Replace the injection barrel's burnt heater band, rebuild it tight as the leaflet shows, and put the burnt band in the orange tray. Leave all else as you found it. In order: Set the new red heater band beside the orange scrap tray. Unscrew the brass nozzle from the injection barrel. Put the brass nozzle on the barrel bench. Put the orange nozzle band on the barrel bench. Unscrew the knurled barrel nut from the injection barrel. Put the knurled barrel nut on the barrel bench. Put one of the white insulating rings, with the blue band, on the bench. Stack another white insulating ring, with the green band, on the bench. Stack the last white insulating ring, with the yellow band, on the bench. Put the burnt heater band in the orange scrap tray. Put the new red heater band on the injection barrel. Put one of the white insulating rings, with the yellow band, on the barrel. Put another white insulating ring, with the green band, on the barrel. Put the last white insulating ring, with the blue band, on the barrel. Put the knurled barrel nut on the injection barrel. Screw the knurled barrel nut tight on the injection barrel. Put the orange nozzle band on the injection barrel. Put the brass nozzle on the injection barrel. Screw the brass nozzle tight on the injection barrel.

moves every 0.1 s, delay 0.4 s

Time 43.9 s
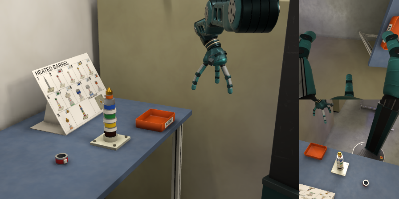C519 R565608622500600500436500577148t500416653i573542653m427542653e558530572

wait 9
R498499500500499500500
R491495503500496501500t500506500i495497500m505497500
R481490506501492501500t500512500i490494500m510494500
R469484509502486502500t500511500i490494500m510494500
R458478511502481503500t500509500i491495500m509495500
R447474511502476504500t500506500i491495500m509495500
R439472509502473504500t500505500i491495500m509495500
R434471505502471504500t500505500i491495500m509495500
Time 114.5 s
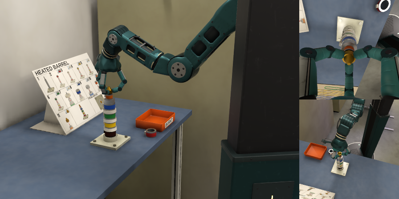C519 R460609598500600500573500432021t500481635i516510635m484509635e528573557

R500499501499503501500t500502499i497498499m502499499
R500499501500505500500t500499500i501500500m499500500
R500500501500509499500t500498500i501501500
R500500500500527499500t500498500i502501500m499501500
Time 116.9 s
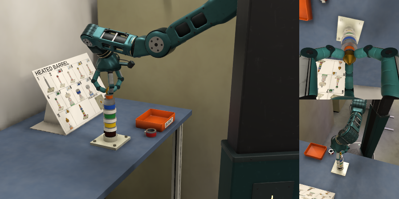C519 R460609599500600500432499427023t500480637i517510637m483510637e509552561

R501499500501441501500m510494493
R501499500500441501500i490494493
R501499500500444501500
R500499500500464501500
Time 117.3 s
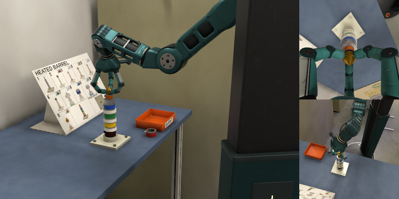C519 R460609598501600499504499400021t500481635i516509635m484509636e518565556

hold
hold
R500499501500500501500t500504498i494496496m506496496
Ri494496496m506496496
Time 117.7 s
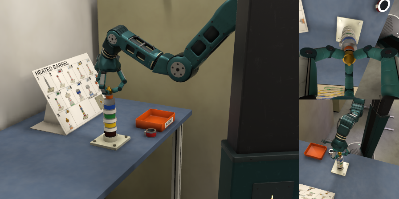C519 R460609598501600500573499432021t500481635i516509635m484509636e527572557

Ri494496496m506496496
Ri495496497m505497497
R500499500499501500500t500501499i498499499m502499499
R500499500499502500500t500499500i501500500m499500500
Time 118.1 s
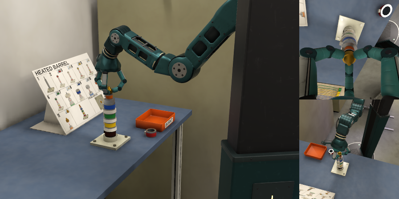C519 R460609598500600500577500436021t500481635i516509635m484509636e529573557

R500499500500504500500t500498500
R501499500500509500500t500498500i501501500m499501500
R501500500500527500500t500497500i502501500m498501500
R500500500500546499500m498501499
R499500499500557499500
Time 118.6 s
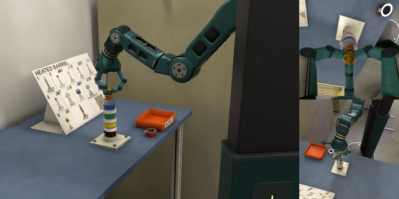C519 R460609598500600500576500435023t500480636i517510636m483510636e529573558

R499500499500559500500m499501500
R499501500500559500500i501501500
R500500501500559499500t500500501
R500499500500559499500
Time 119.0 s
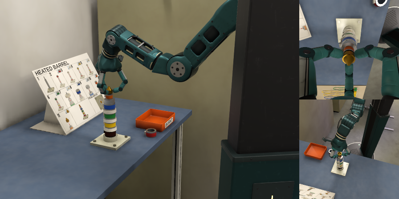C519 R461609598500600499548499412028t500477636i519511636m481511636e526571556

R500499500501555499500
R500499501501536499500
hold
R501500500
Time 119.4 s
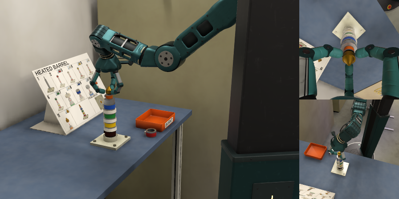C519 R460609598500600499467499405030t500476636i520512636m480511636e515561557

hold
R501500500500500500500
hold
hold
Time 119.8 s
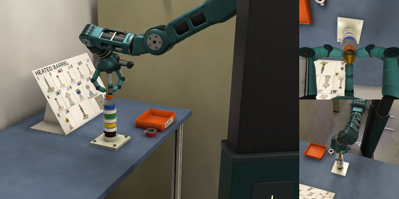C519 R460609599500600500424500435030t500477637i520512636m480511636e507550561

hold
hold
R500500500500499501500t500505500i496498501m504498501
R500500500500497501500
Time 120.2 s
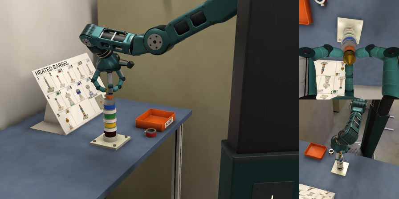C519 R460609598500600500424500435030t500477637i520512636m480511636e508550561

R500500500500496500500t500505500i496498500m504498500
R500500499500491500500t500501499i498499498m502499498
R499500499500473500500t500503497i494496495m506496495
R499500499499454500500t500507494i490494492m511494492
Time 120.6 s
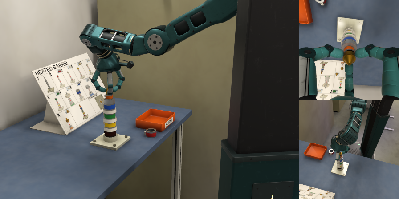C519 R460609598500600500425500434026t500479637i519511637m482511637e508551561

R500499499500443500500t500508494i489494492m511494492
R501499499500441501500t500507495i490494493m510494493
R501499499501441501500t500507496
R501499499501441500500
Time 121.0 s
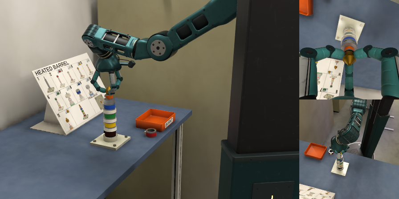C519 R460609599500600499445500417022t500481636i517510636m484509636e510555560

R501499499500441500500
R501499500500445500500
R501499500500464501500
hold
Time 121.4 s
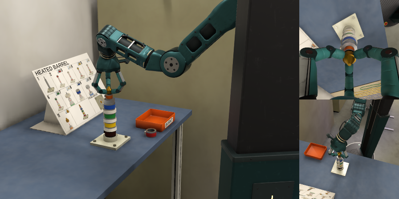C519 R460609598500600499524499403021t500481636i517510636m484509636e521568556

R500500500
hold
Rt500504497i494496496m506496496
R500499500500501500500t500501499i498499499m502499499
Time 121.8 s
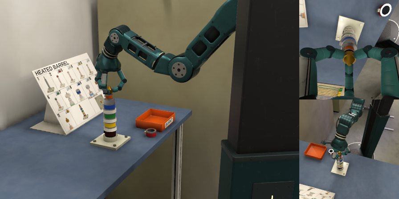C519 R460609598500600500577500436021t500481636i517510636m484509636e528573557

R501499500500502500500t500499500i501500500m499500500
R500500500500504500500t500499500
R500500500500509500500t500498500i501501500m499501500
R500500499500527500500t500498500i502501500m498501500
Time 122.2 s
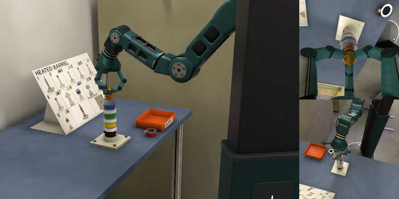C519 R460609598500600500577500436021t500481635i517510636m484509636e528573558

R501500499500546500500t500498500
R500500500500557500500
R499499500500559500500m499501500
R499499500500559499500t500499500
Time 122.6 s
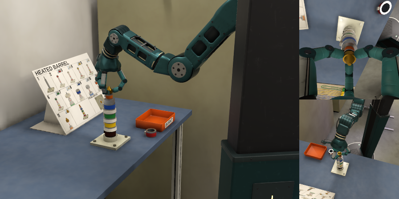C519 R460609598500600500570500428025t500479636i518511636m482510636e528573557

R499500500500559499500i501501500m499501500
R499500501500559499500
R500499501501555500500t500499501
R501499501501536500500
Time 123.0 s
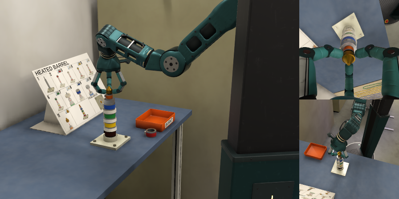C519 R460609598500600499498499400029t500477636i520511636m481511636e521567556

hold
hold
R500499500500500500500
hold
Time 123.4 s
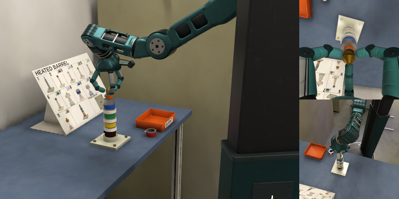C519 R460609598499600500428500431031t500476636i520512636m480512636e510554560

hold
R500500500500499500500t500503500i498499500m502499500
R500500500500497500500t500505500i496498500m504498500
R500500500500495500500t500505500
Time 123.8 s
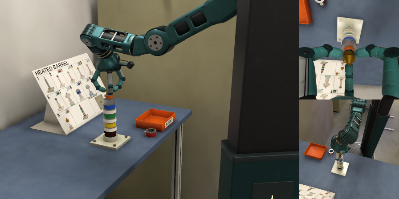C519 R460609598500600500424500435031t500476636i521512636m480512636e508551561

R500500500500491500500t500504500i496498500m504498500
R500500500499473500500t500500499i498499499m502499499
R500500499499454500500t500503496i494496495m506496495
R500500499500443500500t500507494i490494492m510494492
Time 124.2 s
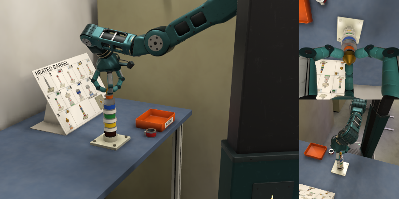C519 R460609598500600500426500433025t500479637i518511636m482510636e508551561

R501500499501441500500t500508495i489494492m510494492
R501500500501441500500i490494494m510494494
R501500500500441500500
R501500500500441501500
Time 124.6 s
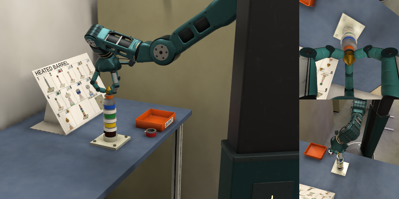C519 R460609598500600499463499407022t500480635i517510635m484509635e513558558

R501500500500445501500
R501498500500465501500
R500496500500486500500
R500497500
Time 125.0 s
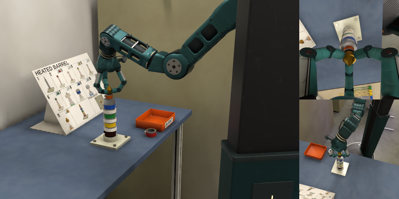C519 R460609598501600499544499410021t500481635i517510635m484509635e523570556

hold
hold
R503491497500509500500t500506497i491494494m509495494
R507483491500517500500t500505497i492495494m508495494
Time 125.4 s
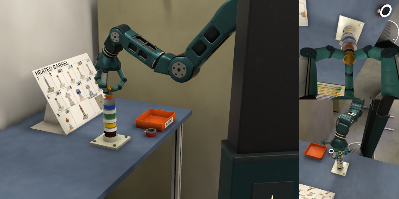C519 R460608598500600500577500436021t500481635i516510635m484509636e528573558

R516485477500518501500t500504498i493495495m507496495
R527496463500515500500i494496495m506496495
R534510452500513499500i494496496m506496496
R535524451500512499500t500503498i494496496m506496496
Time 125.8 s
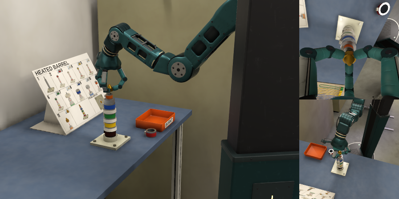C519 R461606598500600500572500430021t500481635i517510635m484509636e528572557

R528544461499513499500i495496497m505497497
R518560475499514499500t500503499i495496497
R509570488500514499500i495496497
R503572496500512500500i495496497
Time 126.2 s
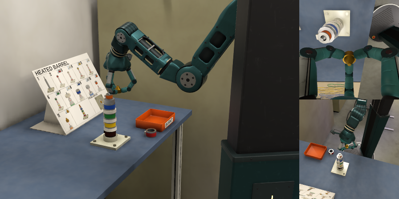C519 R472606582500600500555500417021t500481635i517510635m484509635e534579549

R501570499500511500500
R500564499500509500500
R500552499500506501500
R500540500500502501500
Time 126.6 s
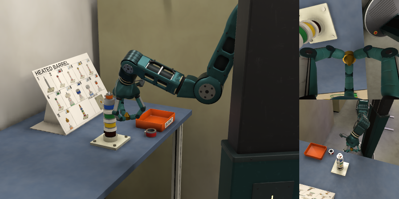C519 R479630573501600500538500408022t500481636i517510635m484509636e547586541

R500528501
R500519500
R500509500
hold
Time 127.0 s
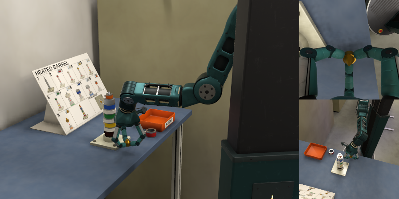C519 R479655573501600499528499404022t500481636i517510635m484509636e547586540

R500500500
hold
Rt500502499i496497498m504497498
R500500500500499500500t500501499i499499499m501499499
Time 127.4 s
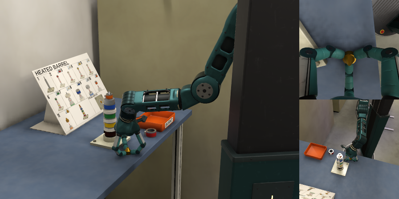C519 R479661573500600500528499404022t500481636i517510635m484509636e545585541

R500500500500498500500t500499500i501500500m499500500
R500500500500497500500t500499500m499501500
R500499500500497500500t500498500i501501500m498501500
R500490500500499500500t500497500i502501500m498501500
R500479500500501500500t500494500i505503500m495503500
